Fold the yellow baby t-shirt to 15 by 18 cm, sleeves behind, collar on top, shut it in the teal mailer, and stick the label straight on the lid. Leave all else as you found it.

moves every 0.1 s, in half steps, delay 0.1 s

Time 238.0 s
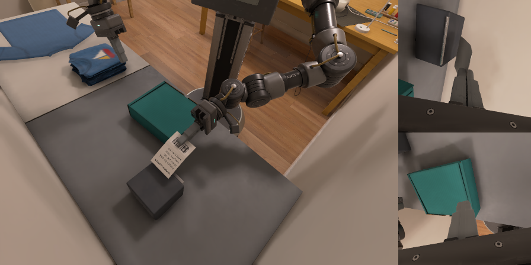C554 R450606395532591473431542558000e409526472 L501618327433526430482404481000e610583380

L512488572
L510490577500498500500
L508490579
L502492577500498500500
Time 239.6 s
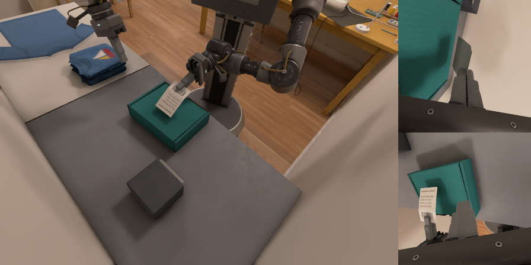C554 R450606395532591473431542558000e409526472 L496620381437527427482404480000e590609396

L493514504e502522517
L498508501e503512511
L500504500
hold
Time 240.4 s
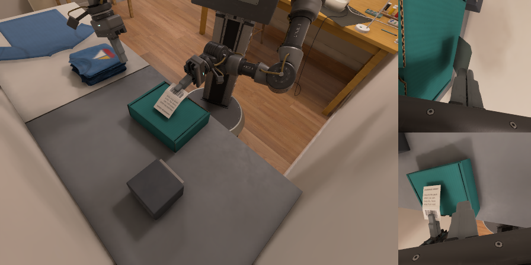C554 R451606394531591474430541559003e409526471 L494622382437526427483404480000e590614400

R520506479508500508503 L496504493e506514510
R526508472508500508500 L494506492
R530510467506502508505 L492508492
R535510464506502508500 L493506494
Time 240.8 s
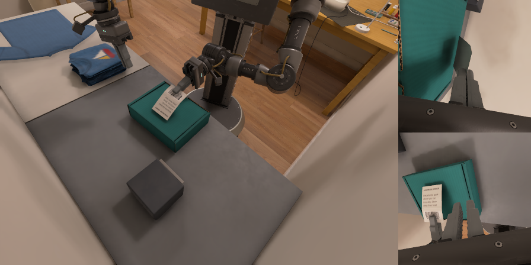C554 R455607389526594479428533561011e416524462 L493624380437526427483404480000e591616402

R535510464506500508503 L495506497
R535512464506500508500 L498508499
R535514464506500508500 L502508501
R532514467506500510500 L501510502
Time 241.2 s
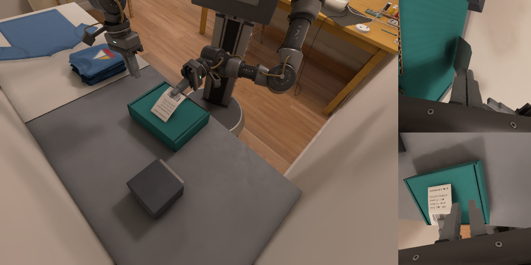C554 R462610381520596483427526563014e426524451 L492625379437526427483404480000e591616402

R529512470506500510505 L501512502
R528516474506500508500 L501512502
R527520478504502507500 L501510502
R527526478504500507500 L501510502
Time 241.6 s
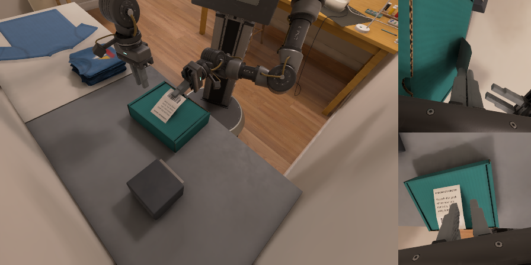C554 R468613375514598488425519564019e437525441 L492628380437526427483404480000e592617403

R527530476506500508504 L501510502
R531534477506500508500 L503512503
R530536479506500508500 L505512503
R527536483504500507500 L505512505
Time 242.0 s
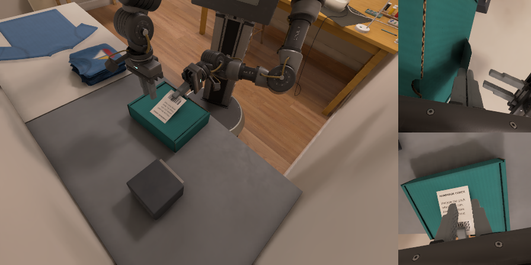C554 R474620370509599492425512565023e449530433 L493630380437526427483404480000e593619404

R525536484504500507504 L503510505
R523530485504500507500 L503508505
R520526489506500508503 L503508503
R512518493506500508500 L503506503
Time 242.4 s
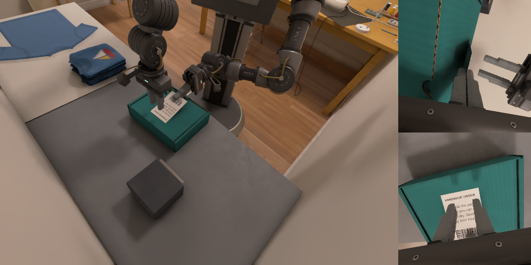C554 R479627367504600496424505565030e460535427 L493632381437526427483404480000e593620405

R507514496507500506500 L501504502
hold
R500502500
hold
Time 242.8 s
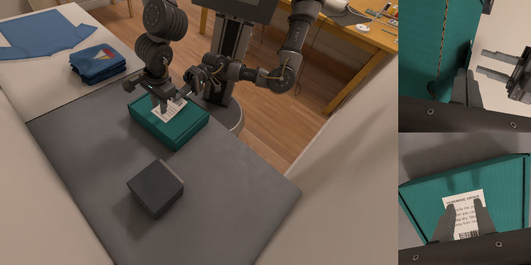C554 R481630366500600500424500565030e468539425 L494633381437526427483404480000e594620405

hold
hold
R500504500 L500500500500498500500
R500508500499500502503
R500512500 L499500502
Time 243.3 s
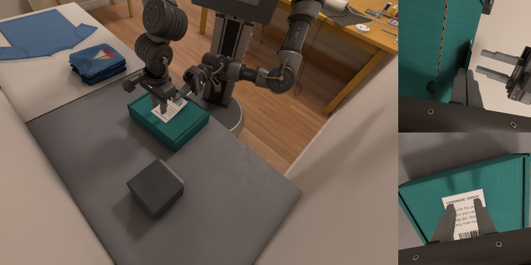C554 R481630366500600500424500565030e468539425 L494633381438526427483404480000e593620405

R500512500500500500503
R500512500 L499500502
R500512500 L499500502500498500500
R500512500
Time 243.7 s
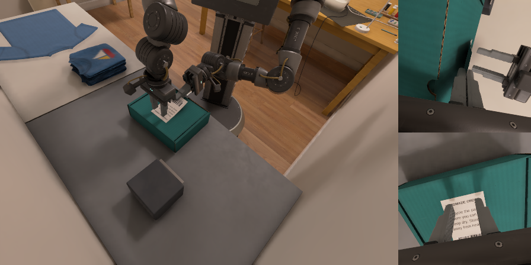C554 R481633366500600500424500565034e469541424 L494633381438526426483404480000e593621406

R502510501
R502510501
R500510500
R500510500
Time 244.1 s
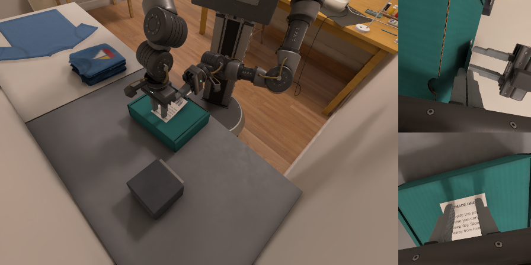C554 R481635366500600500424500565034e469543424 L493633382438526426483404480000e592621406

R499510502
R499510502
R500510500e497516497
R500512500e499520498
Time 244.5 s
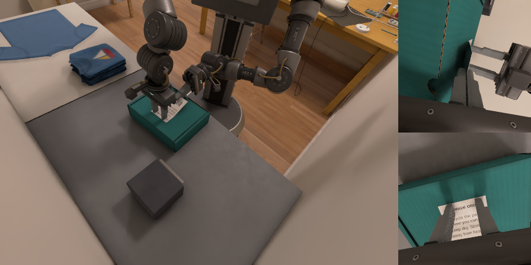C554 R481637366500600500424500565034e469544424 L493633382438526426483404480000e592621406

R500500500e502494501
hold
hold
hold
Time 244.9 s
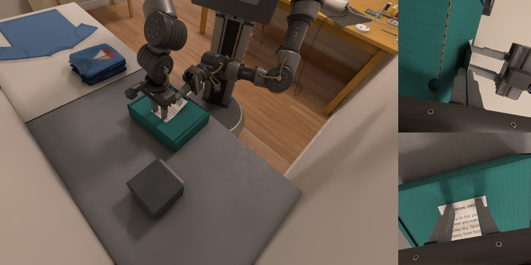C554 R481637366500600500424500565033e469544424 L494633382438526426483404480000e592621406

hold
hold
L500500500500500500510
R500502500 L500498500500500500514
R500504500
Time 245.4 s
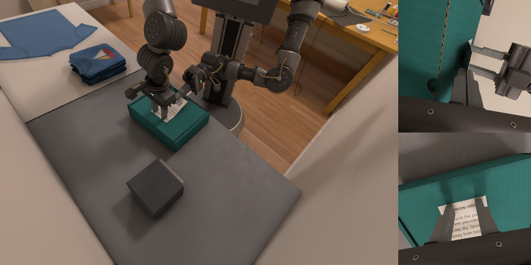C554 R481637366500600500424500565034e469544424 L493633382438526426483404480000e592621406

L500498500
L500498500
L500496500e502508509
Le504510509
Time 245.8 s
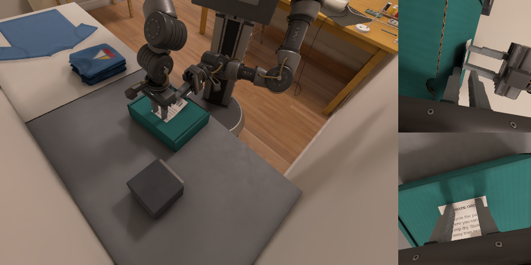C554 R481637366500600500424500565034e469544424 L493632382438526426483404480014e592621406

L500498500
L501498502
L505496505e505514514
L509494513e506520522
